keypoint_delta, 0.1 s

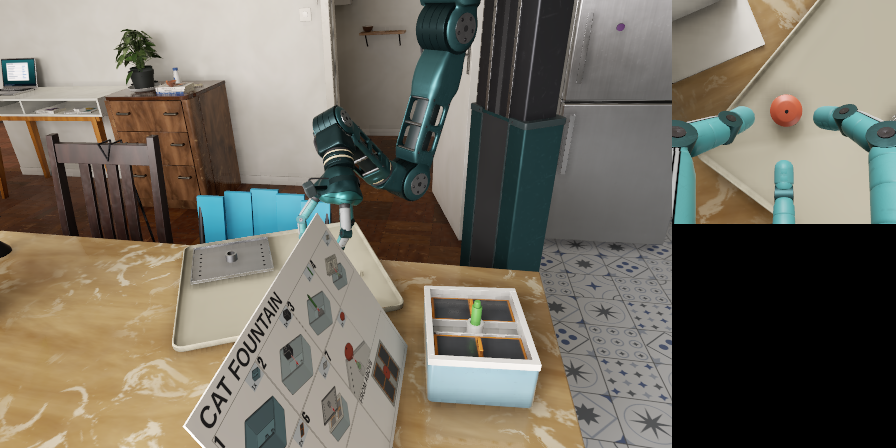R -42 459 800, -22 95 -24, -42 13 90, 58, tips 0 -37 153, 32 19 153, -32 19 153. Base. Camera 592, -3 46 89, 100 6 0

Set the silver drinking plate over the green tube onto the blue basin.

R462506530479498507501498506t500500500i500500500m500500500 B500500500
